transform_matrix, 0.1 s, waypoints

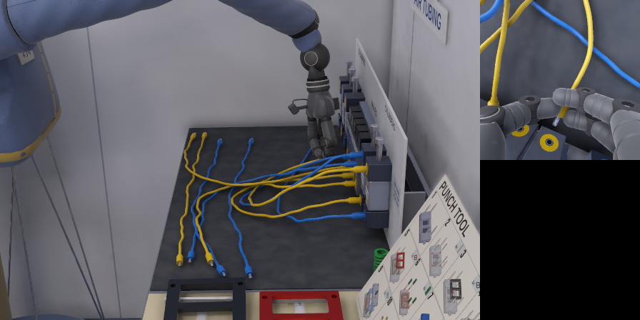R 904 -19 48, 11 -22 -97, -23 94 -24, 0, tips 0 -10 159, 15 1 157, -15 15 161. Base. Camera 774 -1792 821, -5 91 -40, 100 4 -3
matrix: -0.966 -0.234 0.108 0.904 -0.253 0.943 -0.218 -0.019 -0.051 -0.237 -0.970 0.048; gripper: 0.000; thumb: 0.000 -0.010 0.159; index: 0.015 0.001 0.157; middle: -0.015 0.015 0.161
base: 0.000 0.000 0.000

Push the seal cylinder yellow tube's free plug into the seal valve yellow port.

matrix: -0.947 -0.305 0.101 0.902 -0.319 0.932 -0.171 -0.013 -0.042 -0.194 -0.980 0.046; gripper: 0.001; thumb: 0.000 -0.001 0.153; index: 0.015 -0.002 0.156; middle: -0.015 0.005 0.156
